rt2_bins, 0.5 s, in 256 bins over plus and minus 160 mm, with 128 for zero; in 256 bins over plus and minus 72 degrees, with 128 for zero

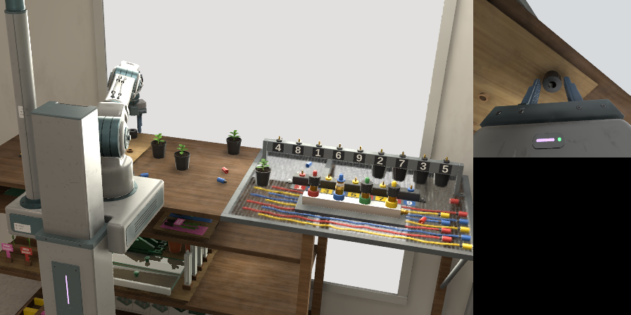R 743 230 38, -1 -1 -100, 65 -76 1, 47. Base. Camera -1423 -759 962, 89 23 -40, 26 -97 3

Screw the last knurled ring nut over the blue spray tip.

0 128 128 124 128 128 128 146 128 128 128
